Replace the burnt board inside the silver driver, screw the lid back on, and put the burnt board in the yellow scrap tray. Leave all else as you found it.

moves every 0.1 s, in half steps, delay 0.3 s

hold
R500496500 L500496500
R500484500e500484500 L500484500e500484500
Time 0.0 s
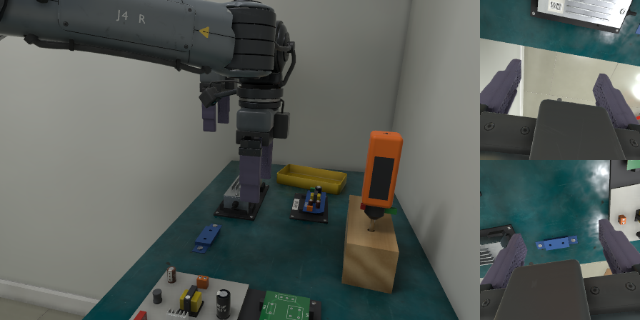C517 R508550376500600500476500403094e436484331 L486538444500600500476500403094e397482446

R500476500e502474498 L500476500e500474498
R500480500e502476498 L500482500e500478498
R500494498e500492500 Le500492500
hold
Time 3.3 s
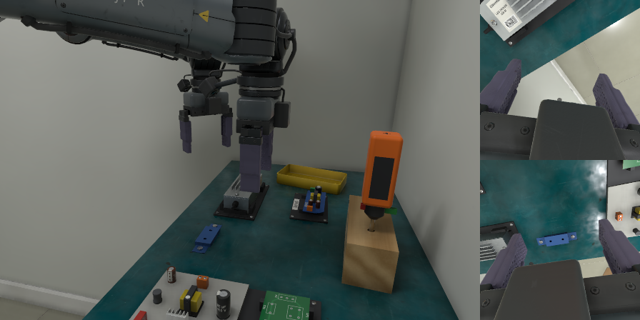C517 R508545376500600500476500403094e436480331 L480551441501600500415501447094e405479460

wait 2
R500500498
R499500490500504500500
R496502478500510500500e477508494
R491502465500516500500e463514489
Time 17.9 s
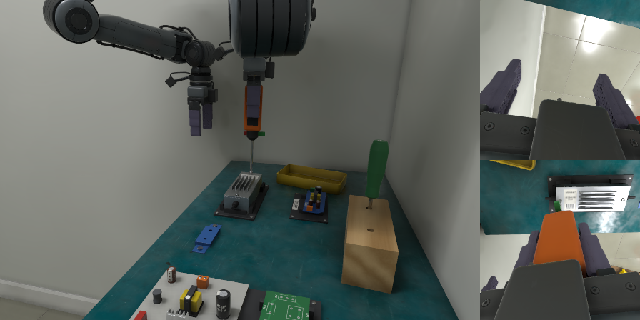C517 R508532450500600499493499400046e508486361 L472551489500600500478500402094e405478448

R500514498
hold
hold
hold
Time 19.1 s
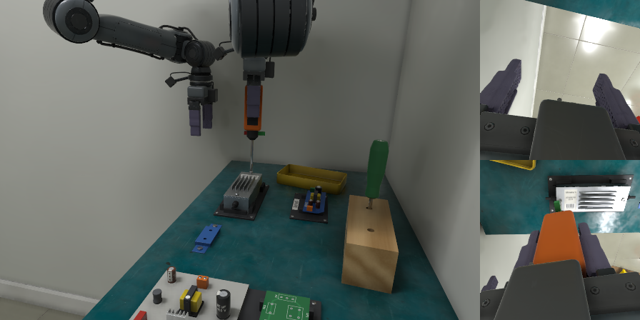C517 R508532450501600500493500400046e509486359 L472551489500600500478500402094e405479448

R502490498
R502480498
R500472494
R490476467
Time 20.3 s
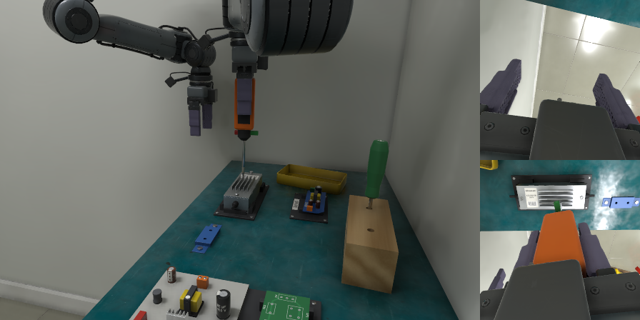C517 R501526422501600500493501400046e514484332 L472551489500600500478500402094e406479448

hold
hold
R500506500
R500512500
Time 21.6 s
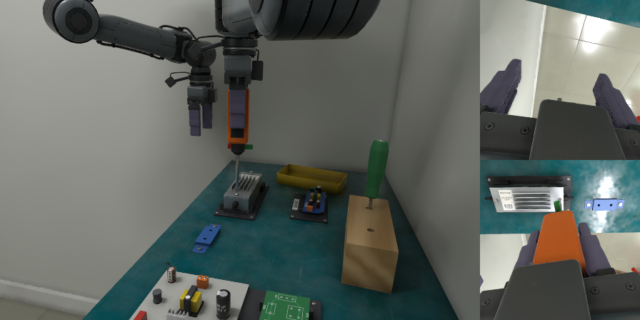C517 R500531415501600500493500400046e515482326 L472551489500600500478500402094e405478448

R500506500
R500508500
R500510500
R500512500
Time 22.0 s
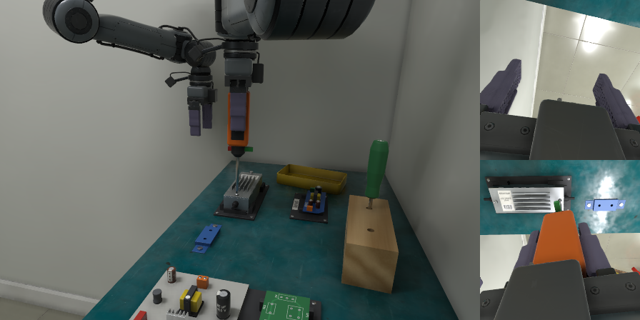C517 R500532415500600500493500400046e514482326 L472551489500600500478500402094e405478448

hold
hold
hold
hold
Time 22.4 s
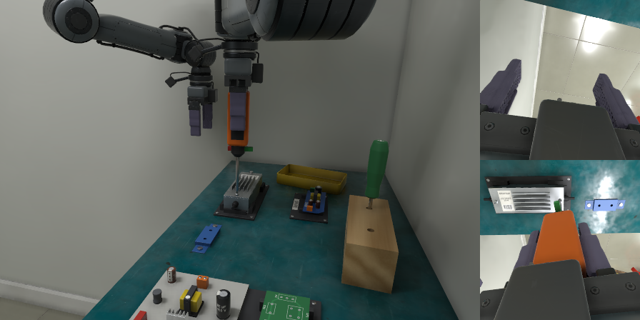C517 R500532415500600499493499400046e514482327 L472551489500600500478500402094e405478449

hold
hold
R500512498
hold
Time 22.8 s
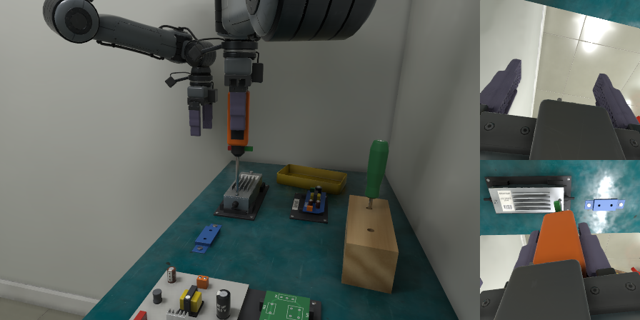C517 R500532415500600499493499400046e514482327 L472551489500600500478500402094e405478448

hold
hold
hold
hold
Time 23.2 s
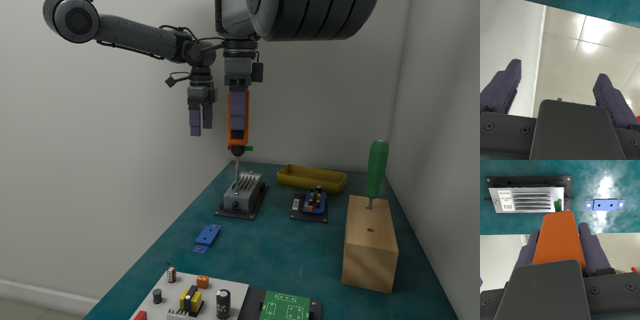C517 R500532415500600500493500400046e514482327 L472551489500600500478500402094e405478448

hold
R502512498
hold
R500514498502500498500
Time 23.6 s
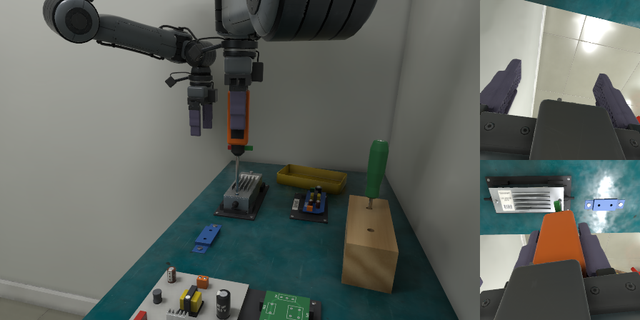C517 R500532415500600500493500400046e514482327 L472551489500600500478500402094e405478448

hold
hold
hold
hold
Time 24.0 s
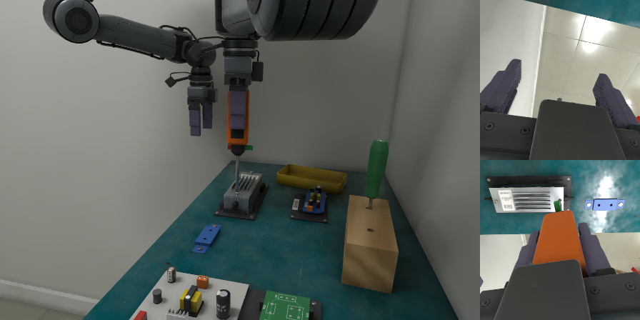C517 R500532415501600500493500400046e514482326 L472551489500600500478500402094e405478448

hold
hold
hold
hold
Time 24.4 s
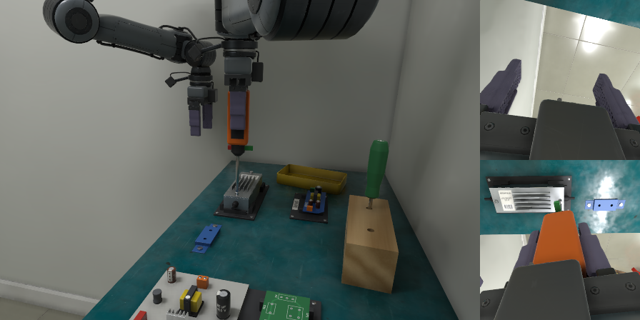C517 R500532415501600500493500400046e514482326 L472551489500600500478500402094e405478448

hold
hold
R502510498 L500500498500500500493
R502506496 L505502490
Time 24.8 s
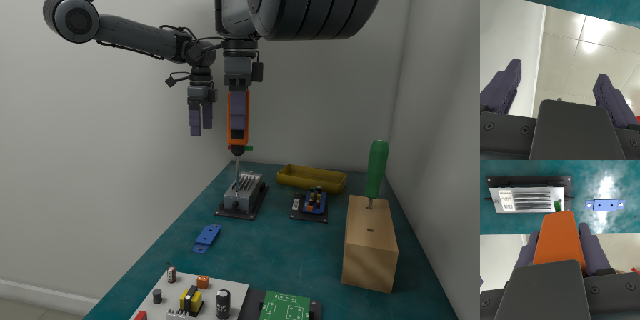C517 R500532415501600500493500400046e514482326 L472551489500600500478500402094e405478448

R500502494 L512502477
R500498494 L527504456
R502494496 L537508437
R502492498 L542510423500502500500
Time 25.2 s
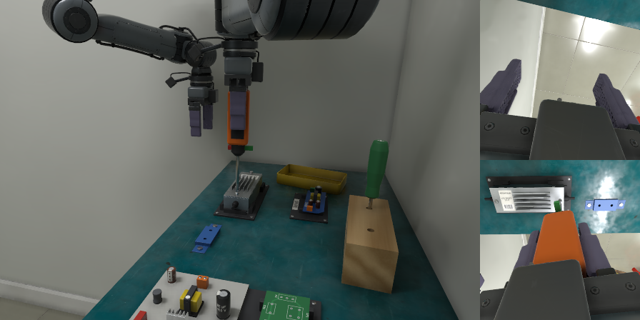C517 R500532415501600501493501400046e515482325 L473552486500600500478500402094e404478449

R500490498 L546510416
R502480498 L550512412
R506472498 L550512412
R528472476500504500500 L548510414
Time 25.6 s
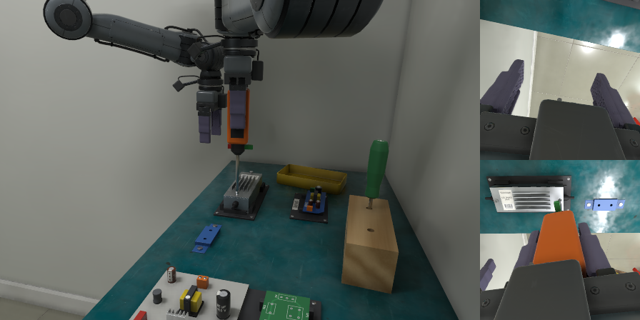C517 R500531414501600501493501400046e516482325 L482553470500600501477501403087e401477457

R555478452500508500500 L550510412498502500500
R571486435500510500500 L551512408
R577490430500510500500 L550512412
R581490430500510500500 L544510423
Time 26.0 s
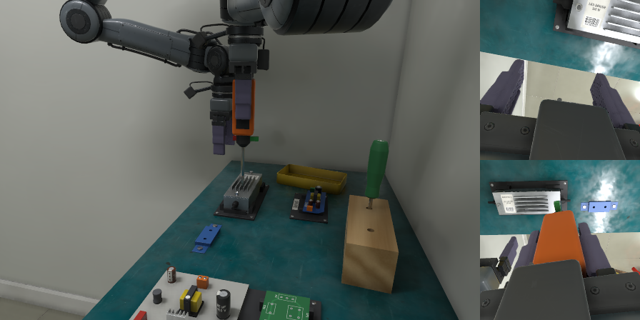C517 R506525409501600500490501400046e516480319 L493556451499600501477500403087e410480466

R581490430500510498500 L539508431500502498500
R581492430498510498500 L528506448
R583492430498510498500 L518504469
R581492430500512500500 L507502487
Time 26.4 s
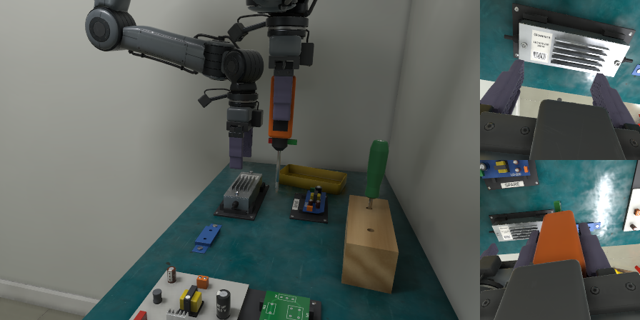C517 R523523393501600501483501402046e507473305 L503558433500600501476500403087e424484467

R581492428500512500500
R575492432498510498500 L500500500
R570494439498510498500
R553496456
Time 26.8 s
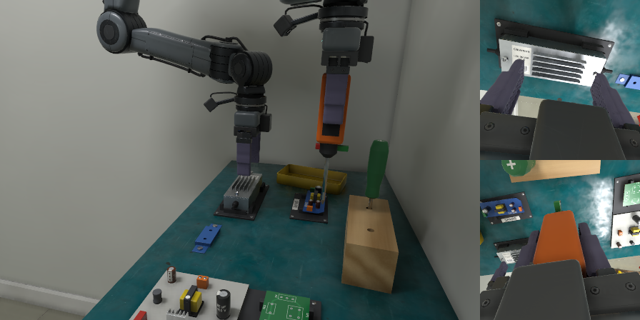C517 R541521377500600501475501403046e491472306 L505559429500600500476500403087e427485466

R530496476500504500500
R515498489
L500500500
hold
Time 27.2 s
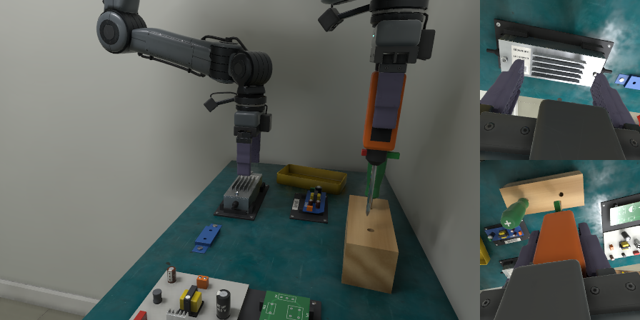C517 R553520367501600500470500405046e488474311 L506559429500600500476500403087e427485466

hold
R500510500 L500510500
R500524500 L498522502
R498532500 L498536502
R498532500 L498544500498500502500
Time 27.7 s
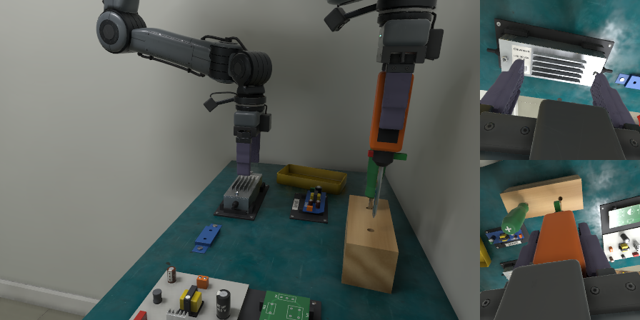C517 R553521366501600500469500405046e487475312 L506559429500600500476500403087e427485467

R500524500 L500536500
R502516500 L500524500
R502510500 L500512500
R500504500
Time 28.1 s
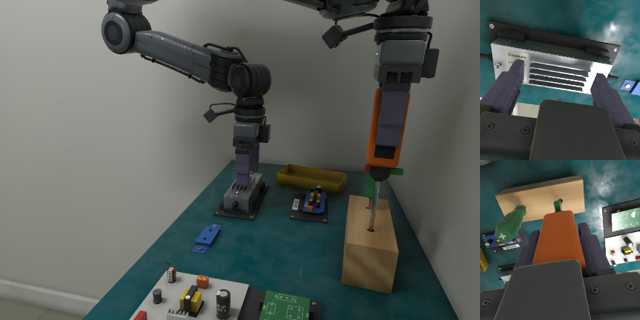C517 R553528366501600500469500405046e483476317 L505567429499600500476499403087e430485468

R500502500
R500504500
R500516500
R500528500
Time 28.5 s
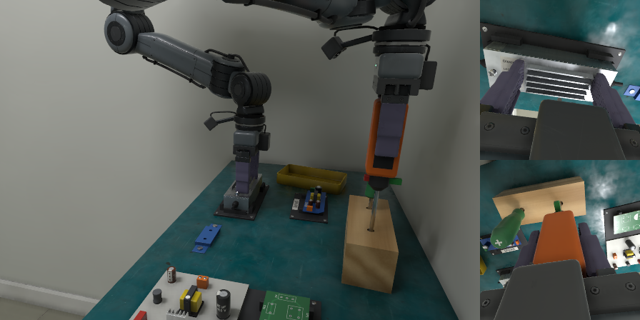C517 R553530366501600500469500405046e482477318 L505569429499600500476499403087e431485469

R502538500 L500500502
R502542500
R500532500
R500518500
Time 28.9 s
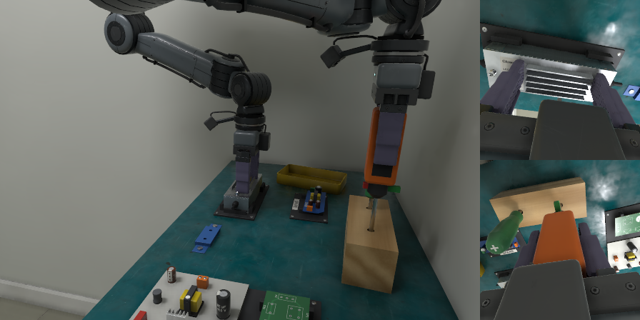C517 R553535366501600500469500405046e478478325 L505569429499600500476499403087e431485469

hold
R500500500
hold
R500500500500500500520 L500500500500500500460
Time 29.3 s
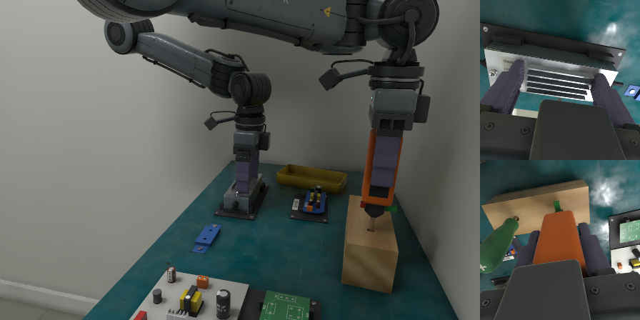C517 R553542366501600500469500405046e475479331 L505569429499600500476499403087e431485469

L500500500500500500460
L500500500500500500460
hold
L500500500500500500460
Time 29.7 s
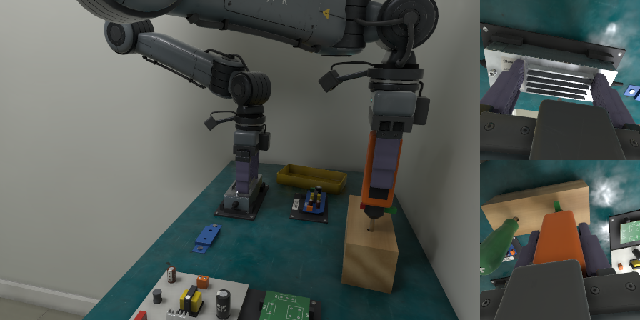C517 R553542366501600500469500405046e475479331 L505569429499600499476499403087e431485469

L500500500500500500490
L500500500500500500490
L500500500500500500490
hold
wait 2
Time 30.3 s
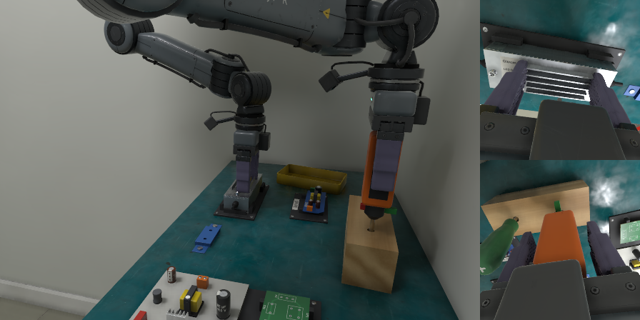C517 R553542366501600500469500405066e475479331 L505569429499600499476499403080e431485469

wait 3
R500490500 L500492500
R502474500 L500484500
R502452498 L500476498
R500436498 L502468498
R500430500e551484426 L502468500
R500430502 L500474500
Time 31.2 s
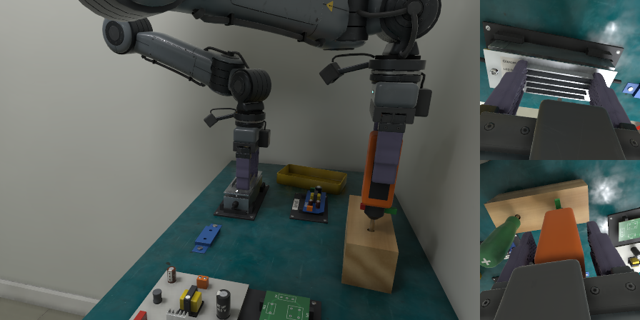C517 R553536366501600500469500405066e479478324 L505566429499600499476499403080e429485468

R500448500 L500486500
R500470500
R500486502
hold
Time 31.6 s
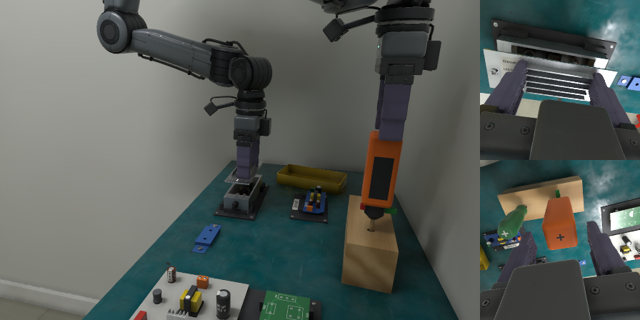C517 R553521366501600500469500405066e488474311 L505561429499600499476499403080e427485466

R500500500
hold
R498500500500500500468 L500500502
R493500509 L499498516
R484500523 L497498536
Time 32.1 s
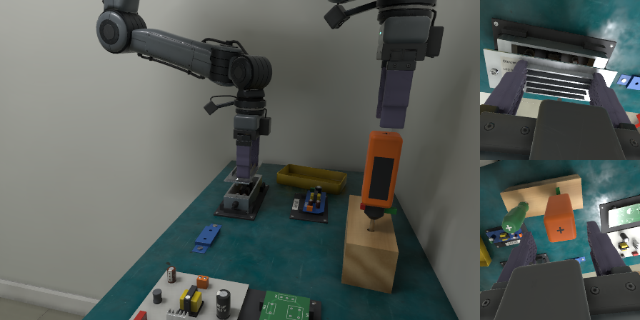C517 R553520366501600500469500405066e489474310 L505561429499600499476499403080e427485466

R467500545 L496498560
R454504562500498500500 L494498579
R445518570 L494496587
R443532574500498500500 L495498589502500500500
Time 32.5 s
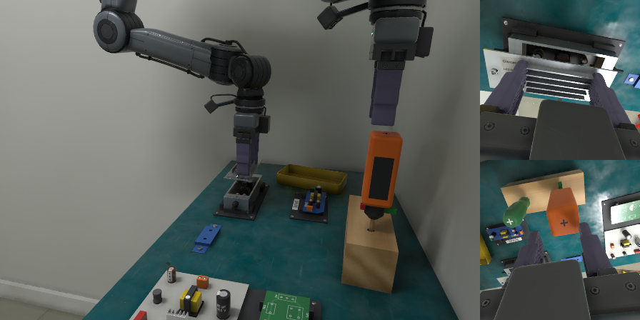C517 R549520371501600500469500405034e492473308 L505560437499600499476499403080e424484466

R443544574 L494500587
R445552572502498502500 L496498587e498500496
R445554572502496502500 L494500587e504502496
R445554572 L494502587e508502497
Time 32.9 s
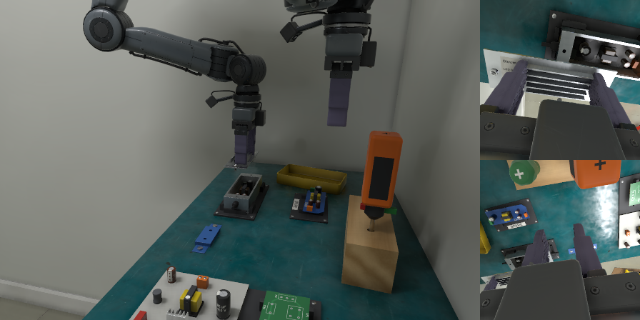C517 R537526387501600499471499404034e501475308 L504560456500600500476500403080e420483464

R445554572 L496516581
R445552570502498500500 L497530568
R447552570 L497538544
R445552570500498502500 L499534518
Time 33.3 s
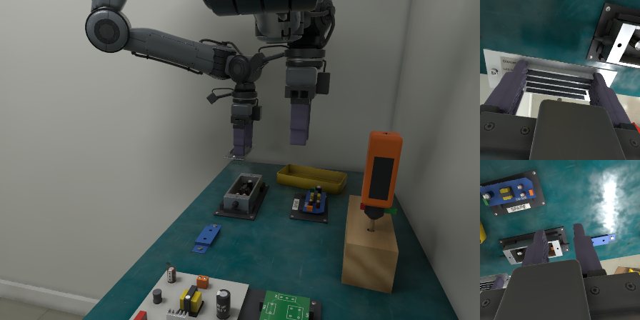C517 R525538403501600499473499404034e505480318 L503562475500600500476500403080e421484465

R445552570500496502500 L500520504
R447552570
R451548564
R456542557
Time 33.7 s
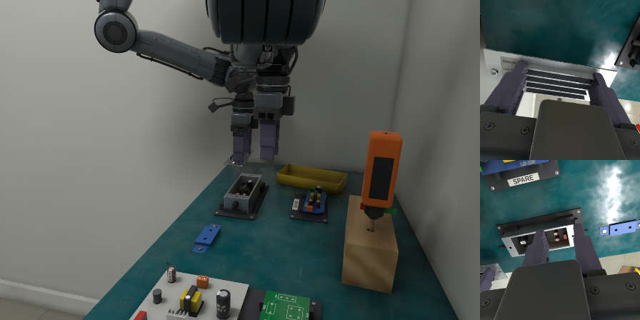C517 R513550419500600499475499403034e504484332 L502569481499600500476500403080e423483471

R467530541502498500500
R480518526
R493508511
hold
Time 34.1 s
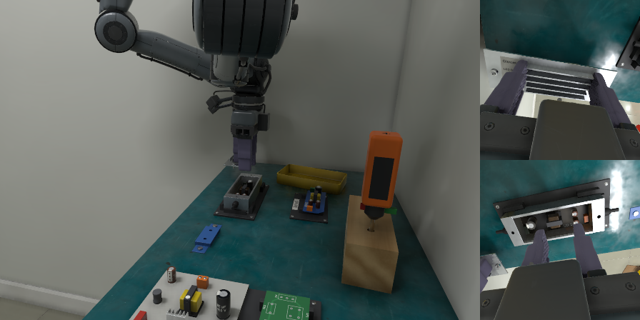C517 R503560431501600500475500403034e499486345 L502569481499600500476500403080e423483471

hold
hold
R502508500498500494500
R504516500495500486500
R506524498494500478500
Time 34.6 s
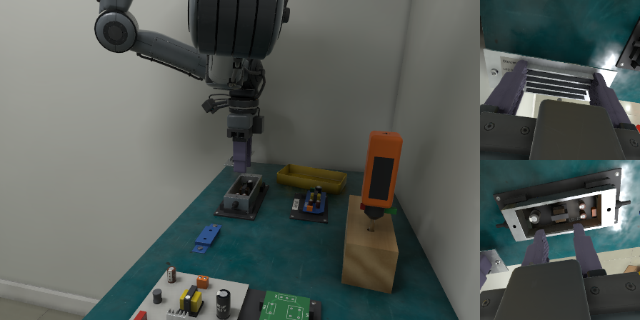C517 R502561433501600500476500403034e499486347 L502569481500600500476500403080e423483471

R508530497494500474500
R508540497494500476500
R506548500497500482500
R502540498
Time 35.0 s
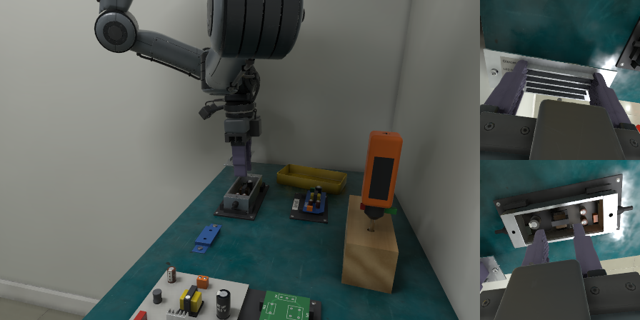C517 R503565432513599497476500403034e507486352 L502569481500600500476500403080e423483471

R498526498
R500514498
hold
hold
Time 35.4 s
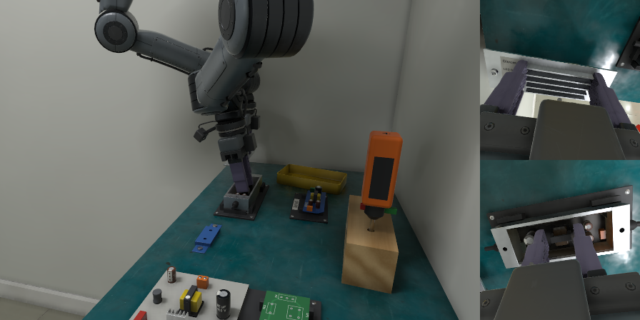C517 R504574432524597494476500403034e506486357 L502569481499600500476500403080e423483471

R500500502498500500466
hold
hold
hold
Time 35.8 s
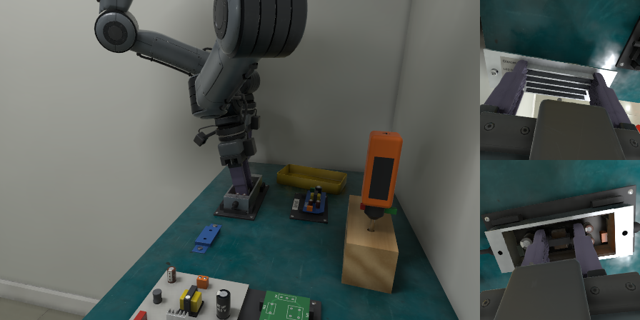C517 R504575432523597494476500403034e505486357 L502569481500600500476500403080e423483471

hold
hold
hold
hold
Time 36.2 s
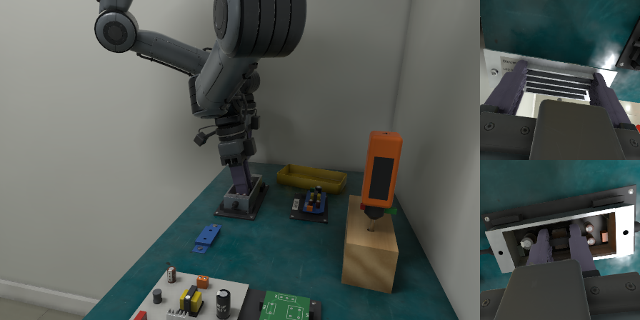C517 R504575432523597494476499403026e505486358 L502569481500600500476500403080e423483471

R500488500
R500474500
R500458500 L500500500
R502448500500498500500
R510450505500492500500
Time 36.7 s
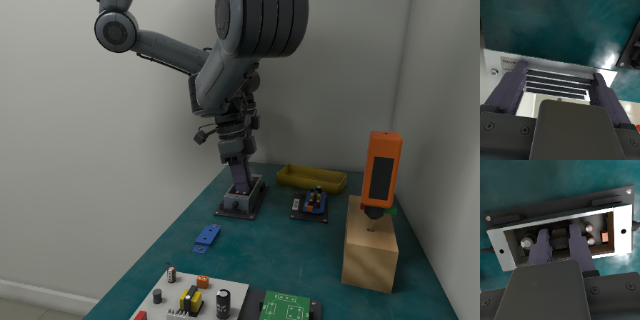C517 R504572432523597494476500403025e507486357 L502569481500600500476500403080e423483471

R521460512500484500500
R534478520500476500500
R542494525500470500500
R544500527500466500500
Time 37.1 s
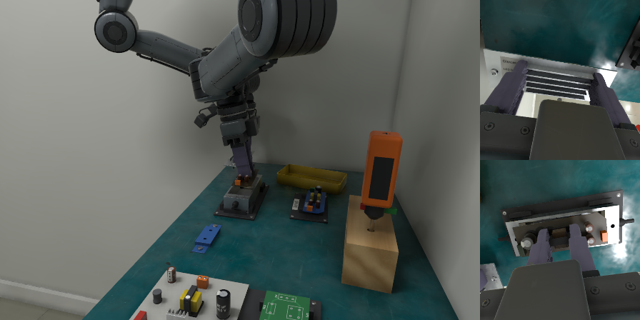C517 R506562433524597496482500402025e515486356 L502569481500600500476500403080e422483471

R544500527500464500500
R546500527502464500500
R546500527502466500500
R546498527500466500500
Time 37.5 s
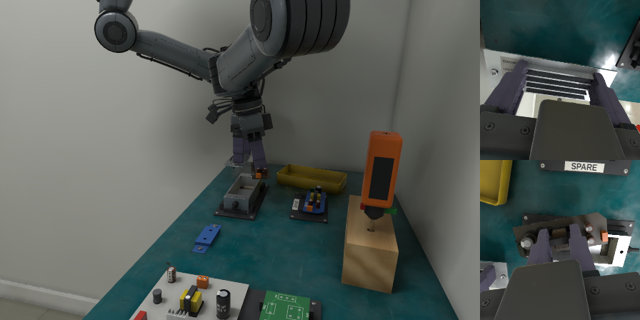C517 R516561439524597501508499400025e517485354 L502569481500600500476500403080e422483471

R546498527500466500500
R546502527502466500500
R544506527500466500500
R544508527500466500500
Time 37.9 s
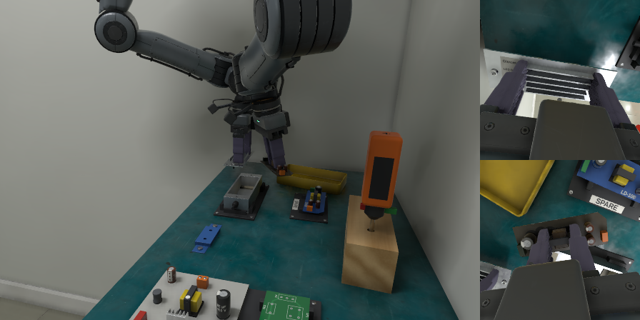C517 R526561445523597508534500406025e517485354 L502569481500600500476500403080e422483471

R544508529502466500500
R546510525500466500500
R544510525500466500500
R536508523500472500500
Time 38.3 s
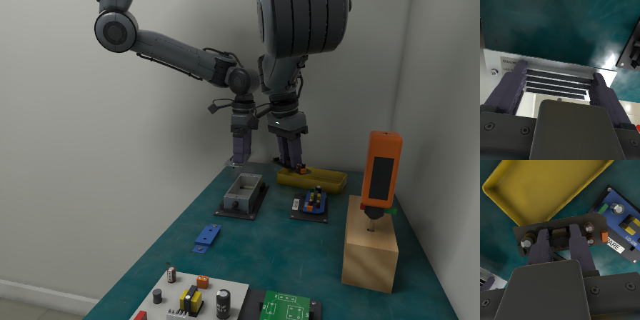C517 R536563451520597514557500418025e518485356 L502569481500600500476500403080e422483471

R525506516500478500500
R515502509
hold
hold
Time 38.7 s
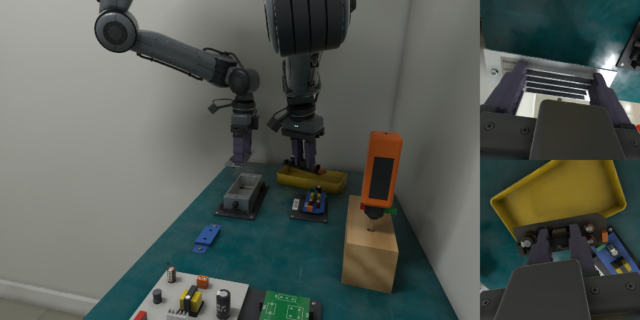C517 R544565456516597518574500433025e520484361 L502569481500600500476500403080e422483471

hold
R507504508
R515510517500498500500
R522522526
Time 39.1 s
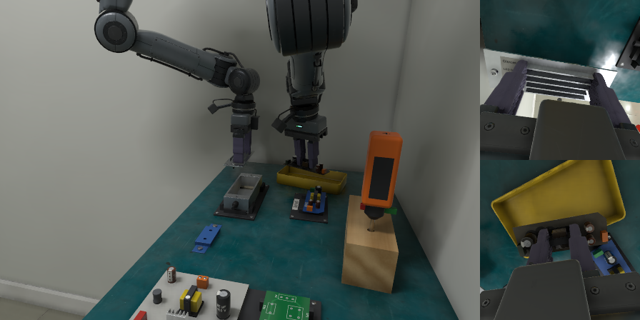C517 R545565456516597518575500434025e521484361 L502569481499600500476500403080e422483471

R526536528e519488547
R515542517
R506540504
R498530498
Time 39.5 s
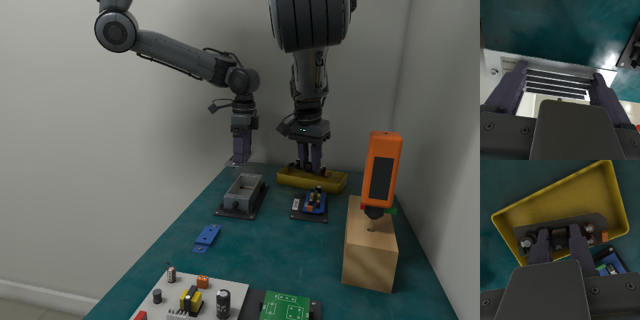C517 R549570461516597518575500434025e523482369 L502569481500600500476500403080e422483471

R500516500500500500510
R500506502502500500509
hold
hold
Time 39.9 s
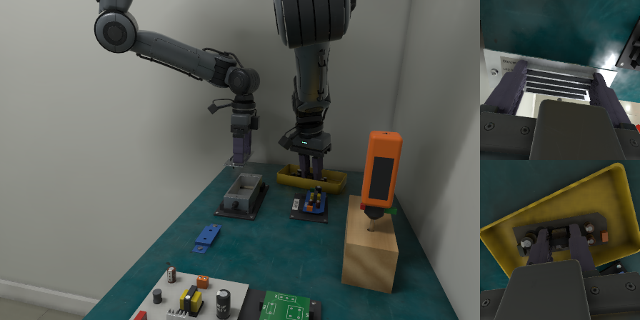C517 R550577461516597518575500434025e524481373 L502569481500600500476500403080e422483471

hold
hold
hold
hold
R500482500
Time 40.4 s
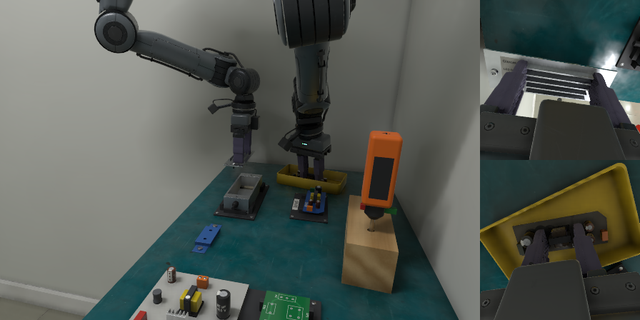C517 R550577461516597519575500434034e524481373 L502569481500600500476500403080e422483471

R500466498498502500500
R499458486498512502500
R496458472498522504500
R495472462498530506500
R495486460499534508500
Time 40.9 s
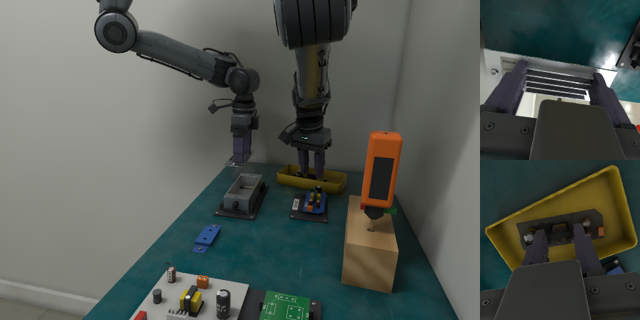C517 R550571460516597517573500431034e523483369 L502569481500600500476500403080e422483471

R495494460497534508500
R493496460497534508500
R493496460496534506500
R495498458496534506500
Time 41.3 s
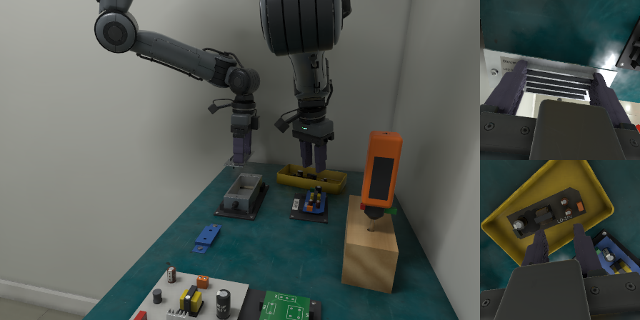C517 R549566452514598512554503416034e518485362 L502569481499600500476500403080e422483471

R495498458499534508500
R493496458499536508500
R493496458496536506500
R493496460496534506500
